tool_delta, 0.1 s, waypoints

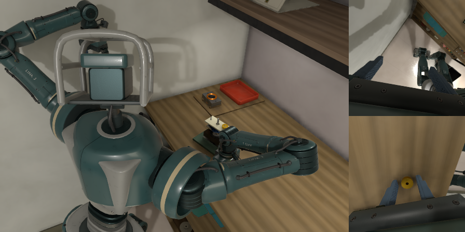R 202 915 778, 0 100 0, -75 0 -67, 43. L -304 557 1035, 0 100 0, 79 0 -61, 110. Base. Camera 930, 0 62 78, 100 -1 0

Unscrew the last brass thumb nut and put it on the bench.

R500500460500500499500 L500500499 B500500500
